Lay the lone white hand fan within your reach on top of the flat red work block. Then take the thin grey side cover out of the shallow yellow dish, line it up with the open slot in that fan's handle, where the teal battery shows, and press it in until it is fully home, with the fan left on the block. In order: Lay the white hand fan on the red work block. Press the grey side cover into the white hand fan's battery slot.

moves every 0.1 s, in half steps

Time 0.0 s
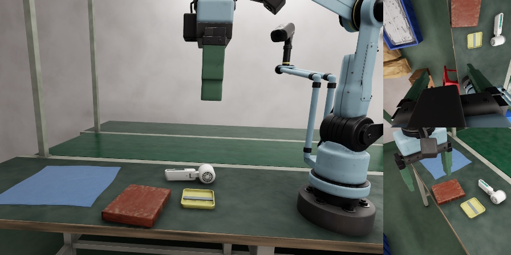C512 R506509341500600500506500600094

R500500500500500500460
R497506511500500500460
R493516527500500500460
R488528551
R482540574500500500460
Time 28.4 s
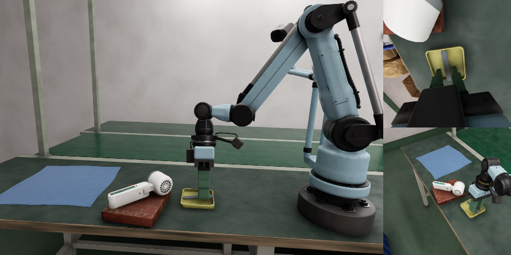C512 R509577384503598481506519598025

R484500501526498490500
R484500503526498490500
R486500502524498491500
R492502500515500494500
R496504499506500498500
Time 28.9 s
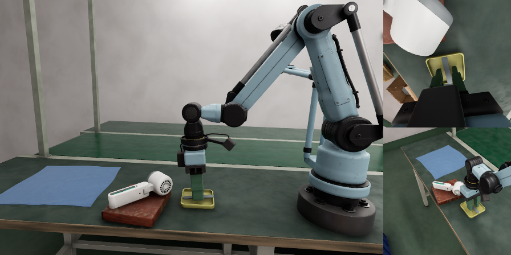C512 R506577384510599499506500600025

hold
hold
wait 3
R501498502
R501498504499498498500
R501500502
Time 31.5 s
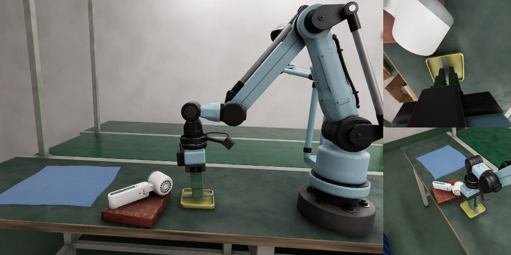C512 R506575385511599500503500600012

R500434500501484502500
R498422499501478502500
R484420494501472502500
R465430487500470500500
R439454478498466501500
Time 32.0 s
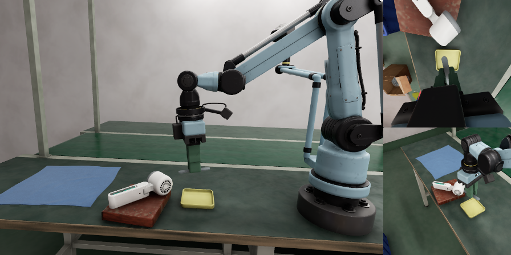C512 R501557383510600502481500598012

R418480470499464502500
R409496467499464502500
R406500465501464502500
R404502464499464502500
R401502463499466504500
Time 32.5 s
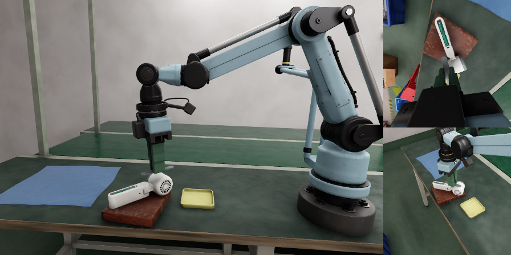C512 R478556374508600504452500587012

R408504465499472504500
R420508469501478502500
R449516482
R477520492
R493518498
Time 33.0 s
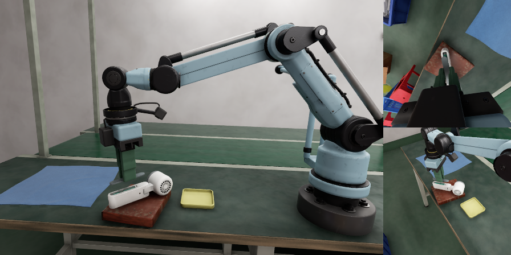C512 R464559369506600505441500581012

R498510501
R498504501
hold
hold
hold
R500512500
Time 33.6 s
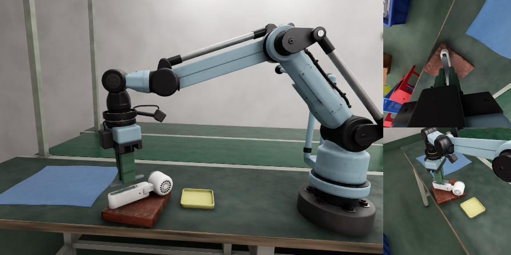C512 R463560369506600505441500581012

R500522500500498500500
R500522500
R500516500
R500514500
R502512499
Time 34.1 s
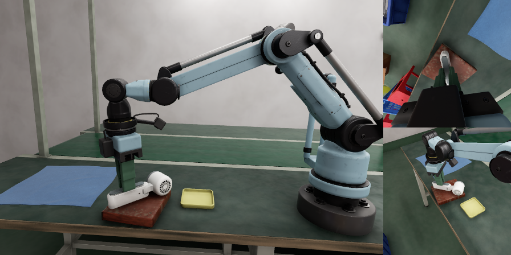C512 R463565369506600505440500580012

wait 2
R501508502
R501512502
R501514502
R501518502
R502516501
hold
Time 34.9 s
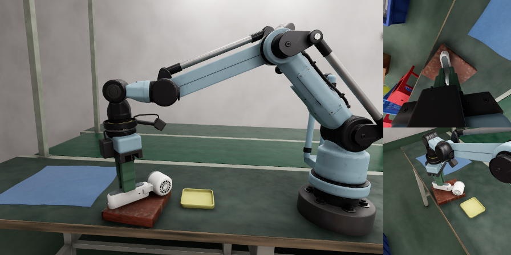C512 R463565369506600505440499580012

hold
R501504502
R500496500
R500494500
hold
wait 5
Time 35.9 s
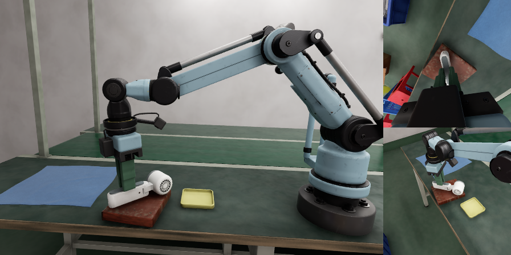C512 R463564369506600505440500580012

R500502500
R500506500500500500510
R500504500500500500508
hold
hold
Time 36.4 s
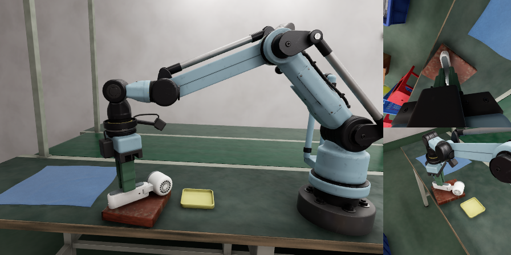C512 R463565369506600505440500580013

hold
hold
R500498500500500500520
R500486500499500502500
R500468500
R500448500497500503500
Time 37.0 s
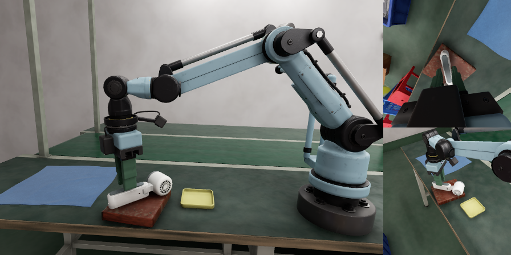C512 R463562369505600504440499580031

R500432500495500506500
R498426499493500506500
R498428499495500506500
R499442498497500505500
R500460500
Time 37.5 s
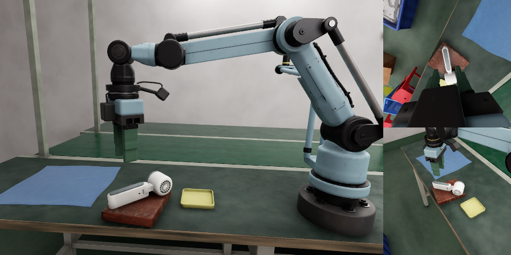C512 R463545369501600501440500580040

R500480500
R500494500
hold
hold
hold
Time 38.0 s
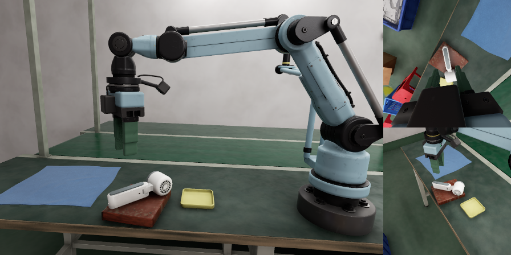C512 R463542369500600500440500580040

hold
hold
hold
hold
hold
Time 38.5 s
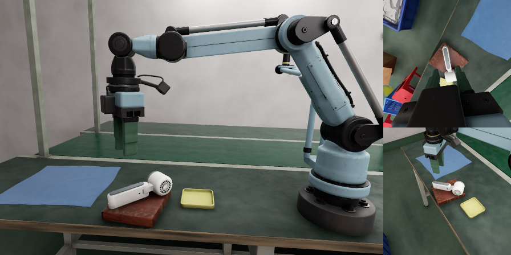C512 R463542369500600500440500580040

done
